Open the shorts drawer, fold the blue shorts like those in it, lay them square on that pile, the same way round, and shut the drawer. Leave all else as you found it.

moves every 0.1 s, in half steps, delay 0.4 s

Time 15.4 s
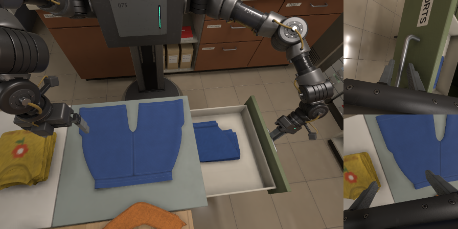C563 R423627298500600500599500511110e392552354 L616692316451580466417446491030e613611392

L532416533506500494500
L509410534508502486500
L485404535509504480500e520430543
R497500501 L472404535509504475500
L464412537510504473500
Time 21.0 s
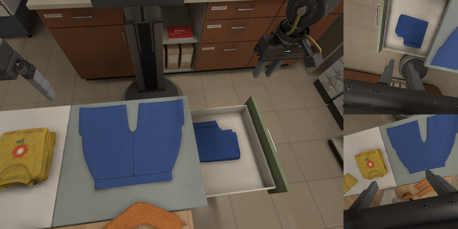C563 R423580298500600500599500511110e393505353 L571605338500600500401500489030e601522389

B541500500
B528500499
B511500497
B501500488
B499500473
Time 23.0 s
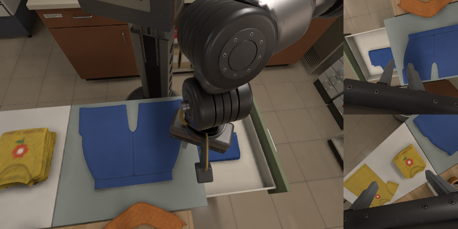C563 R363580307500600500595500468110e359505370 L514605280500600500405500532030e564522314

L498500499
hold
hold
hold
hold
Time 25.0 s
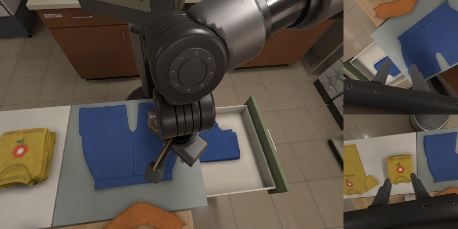C563 R374588311499600500595500530045e357505371 L503609278500600500430500571045e551522309

R531534519500456500500 L460518494500534500500
R530534516500458500500 L458520493498534499500
R527538517500458500500 L456522492500534500500
R528538515501458498500 L456522492500532500500
R529538518501456498500 L458522493500532500500
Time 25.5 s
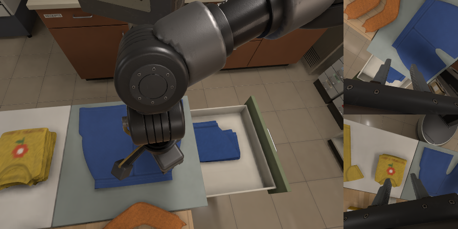C563 R379595315500600500581500559045e356507370 L494612277500600500449500586045e544523307

R530538516500456500500 L458524493500532500500
R529540518500456500500e508506489 L461524493500532500500
R529540518500456500500 L458526493499534502500
R527540517500456500500 L458528493499534502500
R527540517500458500500 L461528493500532500500e462528491
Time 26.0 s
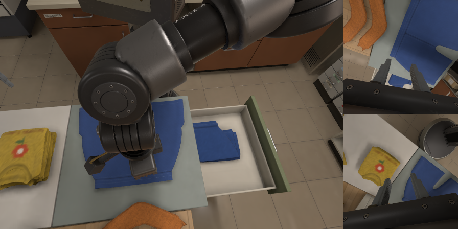C563 R387605319500600500552500585045e356511368 L483618275500600500477500597045e531526305

R525542516500458500500e497532480 L461528493500532500500e462530491
R524544518500456500500e494538478 L461528493500532500500
R524544515498456499500 L461530493497534501500
R525544516500456500500 L463528493497534501500
R525544516500456500500 L464530494500534500500
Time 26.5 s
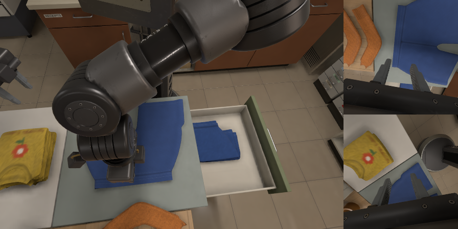C563 R393613322499600500523500597045e358513365 L475623273500600500501500600045e523529303

R525542516500456500500 L467528494500532500500
R521542516501456498500 L465530493500532500500e462534498
R519542515500458500500 L467530494500532500500
R519544515500456500500 L467532494500534500500
R520542513500456500500e519520481 L469530495499534502500e464528499
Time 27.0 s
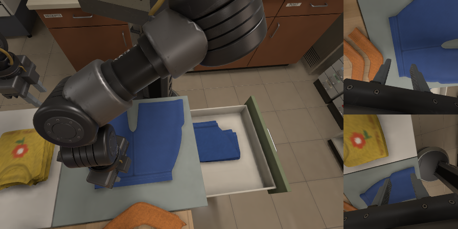C563 R399624326499600500487500599045e359520359 L466630272500600500528500596045e514534302

R519542515500456500500e512528482 L470532493497532501500e469534499
R518542512500456500500e503542481 L473532495500532500500e470534502
R516542513500456500500 L473532495500532500500
R515542510500458500500 L473532495500534500500
R514540512500458500500 L473534495497534501500e470534504
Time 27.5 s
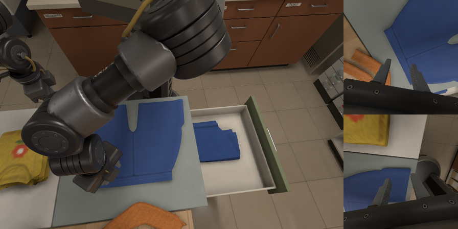C563 R404635330500600500450500587045e363527354 L457638270500600500555500584045e503543302

R516540513500458500500 L477534497500534500500e473536504
R515538510498456499500e507534488 L480534496500532500500e474538502
R513538509500456500500e497546489 L481534494500532500500e472536505
R510536507500456500500e494546490 L481532494500532500500e474534506
R510536507500458500500 L481530497500532500500e474532506
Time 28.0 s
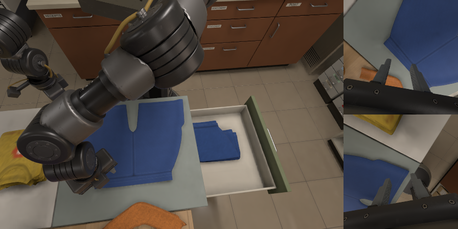C563 R407644333500600500425499566045e364534351 L451645269500600500573500568045e497549303

R509534509500456500500e498542492 L484530496498534499500e475534509
R510532510500456500500e498542495 L486530497497534501500e480536507
R510530507500456500500 L488528498499532502500e482534508
R508528507498458499500 L488526498500532500500e478528511
R506526506498456499500 L488524498500532500500e475526509
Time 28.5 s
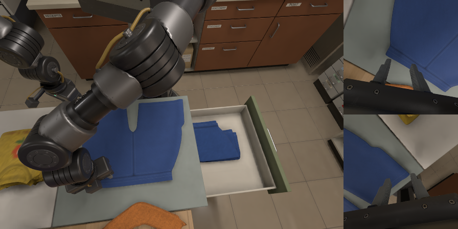C563 R410653334500600500407500536045e365544348 L447653268500600501589500546045e490557305

R505524507500458500500 L490522497500532500500e480526512
R504512502500472500500 L492512498500522500500
hold
hold
R499500502
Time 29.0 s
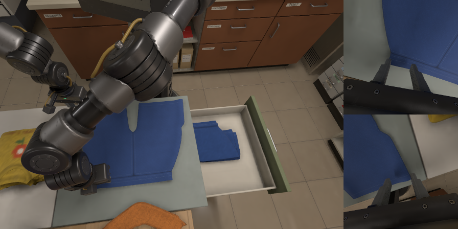C563 R412660337500600500400500497045e367551346 L443660267500600500598500518045e484566308

hold
hold
R502502501 L502500501
R506508501 L504508500
R511514501 L508516502
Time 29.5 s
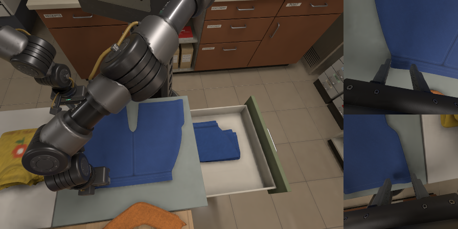C563 R412661337500600500401500489045e367552346 L443661267500600500599500511045e483567308

R511516501 L508520502
R511516501 L508516502
R506512501 L505512498
R503508499 L504508500
R500504500 L502506501
R500506500 L500506500
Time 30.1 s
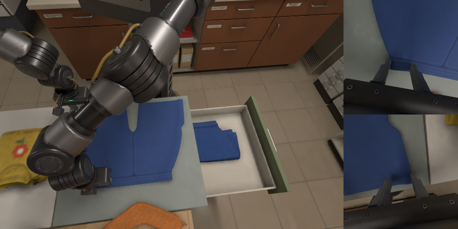C563 R414664337500600500401500489045e368554345 L444664267500600500599500511045e484568308

L500508500
R500506500 L500508500
R500506500 L500508500
R500506500 L500506500
R500506500 L500506500
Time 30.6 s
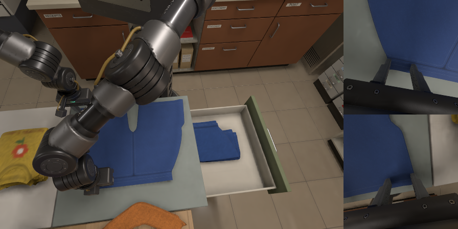C563 R415666337500600500401500489045e369556345 L445666267500600500599500511045e484570308

R500506500
R500506500 L500506500
hold
hold
R502506501500500500490 L502506501500500500490
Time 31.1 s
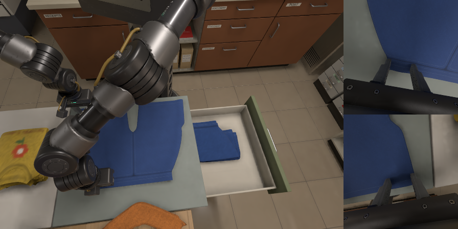C563 R415667337500600500401500489045e369557345 L444667267500600500599500511045e483571309

R504504500500500500490 L504506500500500500490
R508504502502500501490 L508506502500500500490
R508504502502500501490 L509506500500500500490
R508506502500500500490 L511506501500500500490
R507506499500500500490 L509506500500500500490
R508504502500500500490 L509506500500500500490
R508504502502500501491 L509506500500500500492
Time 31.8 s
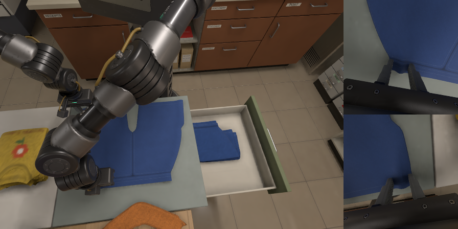C563 R415667337500600499401500489035e370557344 L445667267500600500599500511035e484571308

R508506502502500501492 L512506499501500498492
R509506500502500501494 L512508499
R509504500500500500495 L510508499
R506504501500500500495 L507506499
R502504501500498500495
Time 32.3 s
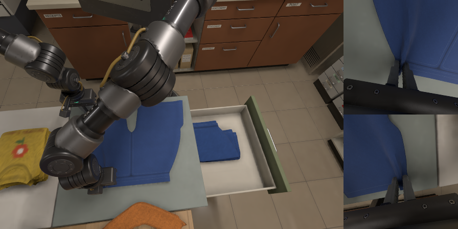C563 R417667337500600499401500489011e371557344 L447667267500600500599500511009e487570306

R502506501
hold
hold
hold
R502496501503500499500 L505504498500498504500
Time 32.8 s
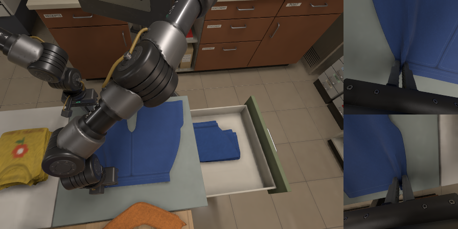C563 R418667337500600499401500489009e373557343 L448667267500600500599500511008e488569306

R502484501 L505498498499498506500
R504472500502502501500 L507492499499498511500
R509464500501502503500 L505486498498500512500
R511458501500500504500 L507480499498500517500
R512452502500500504500 L506476501498500520500
R519450503500500504500 L511474501498500521500
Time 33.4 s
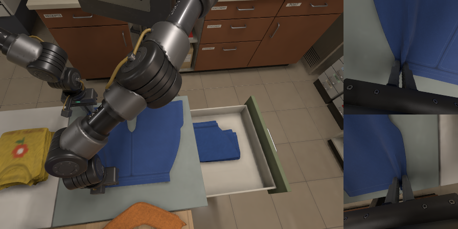C563 R418665337500600500401500489007e372555344 L448666267497600500599503512007e493568304

R523448503500500504500 L511474501497500523500
R529448505501500507500 L515474501498500524500
R536446506 L520474502497500526500
R543448505499500506500e549456497 L521474502497500526500
R546450507499500506500e557452499 L523476503497500526500
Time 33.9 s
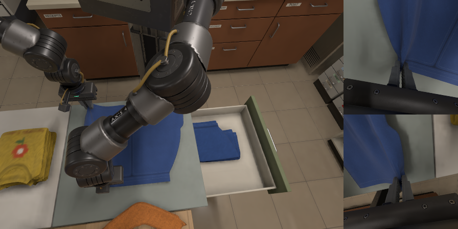C563 R421655338497600500401497489007e377547343 L450662268483599498598517512006e510564299

R552454505499500506500 L523476503497500526500
R553458506502500505500 L526478503497500526500
R558462506502500505500 L529482502497500526500
R558466506500500504500 L530484503497500526500
R561474508499500506500 L529488505497500526500
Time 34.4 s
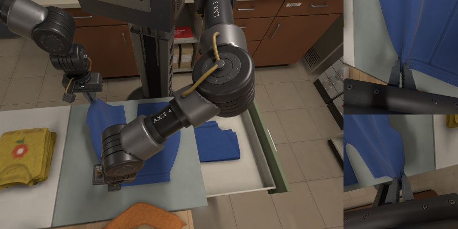C563 R429644339492600499401492489007e386538343 L454656268465594496593535511006e527564298

R560478507 L529490505498500524500
R559482509500498504500 L526492503497500523500
R555486507500500504500 L526494503498500521500
R549492506 L523496503498500520500
R545494506500500504500 L521496502498500517500
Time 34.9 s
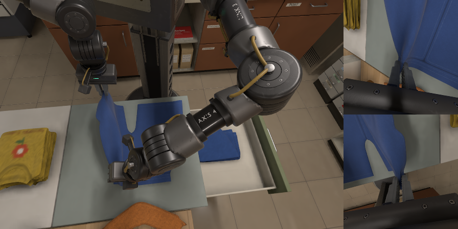C563 R444635340487599499401487489007e404531343 L461652269445584494583555510006e550568301

R538496505 L517498502499502515500
R531498505499500502500 L512498502498500512500
R519500503 L509500500
hold
hold
